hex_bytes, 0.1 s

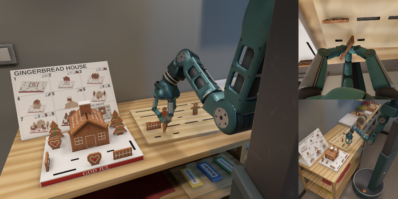R 58 360 716, -1 100 -1, 97 0 -25, 4, tips 0 -14 153, 7 4 151, -7 4 151. Base. Camera 448, -1 36 93, 100 2 0

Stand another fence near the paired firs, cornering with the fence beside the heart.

7406E08028197FA67DFFF800800800800800800800800800800800800
